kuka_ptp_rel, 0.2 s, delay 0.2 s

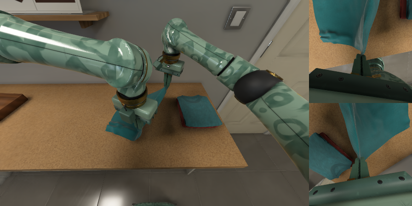R joints 99 10 -68 64 124 -132 -53, 613 -61 968, 4 2 -100, 45 89 4, 3. L joints 127 23 -100 122 135 -94 98, 383 52 969, 3 1 -100, -44 -90 -2, 3. Torso joints 231. Base. Head 0 46. Camera 194 0 1266, 70 0 -72, 0 -100 0

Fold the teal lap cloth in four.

R: PTP_REL {A1 3.56, A2 3.26, A3 -2.38, A4 6.16, A5 3.79, A6 1.05, A7 9.93}
R: GRIP(3.2)
L: PTP_REL {A1 1.13, A2 4.06, A3 2.77, A4 0.99, A5 3.25, A6 -4.85, A7 -6.58}
L: GRIP(3.2)
